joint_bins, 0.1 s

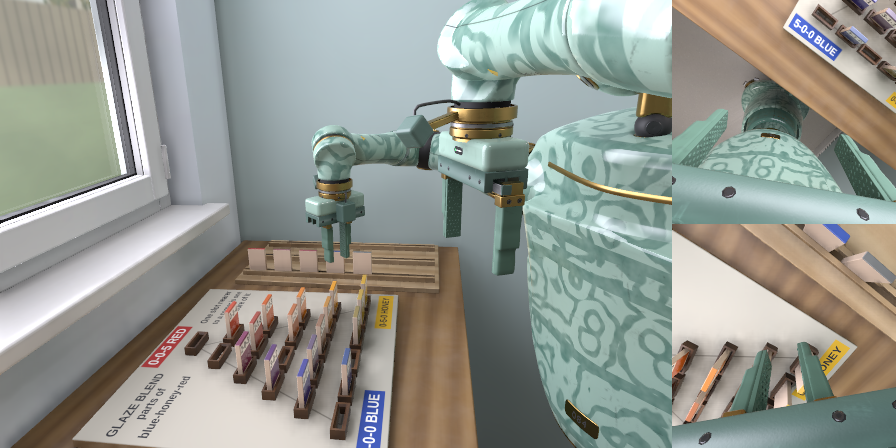R joints 119 92 -97 124 -127 120 61, 378 -430 118, 1 -1 -100, -94 -34 -1, 28. L joints 140 11 -86 109 -86 107 -120, 328 -14 275, 0 0 -100, -7 -100 0, 110. Torso joints 230. Base. Camera 611 428 466, -25 -92 -31, -96 28 -4

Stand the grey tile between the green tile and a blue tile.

131 137 130 128 125 134 103 66 129 128 129 127 129 129 127 255 126 128 128 128
